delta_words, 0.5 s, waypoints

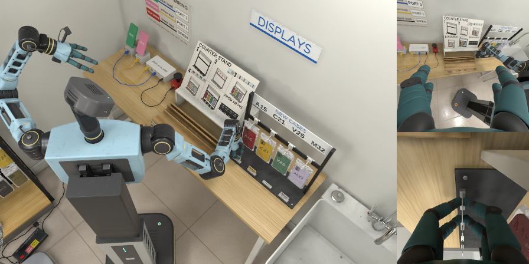R 220 1532 893, 20 96 -20, 70 0 72, 0, tips 19 -7 130, 19 6 130, -19 5 131, -19 -7 130. L -434 921 973, 69 67 26, 52 -23 -82, 112, tips 19 66 131, 19 -66 131, -19 -66 131, -19 66 131. Base. Camera 1587, 1 83 56, 100 -1 0

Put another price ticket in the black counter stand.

R right 3 down 4 near 3 tipaway 4 tipleft 3t500510496i500482490m500483491r500519490 L right 0 tipaway 0 B500500500
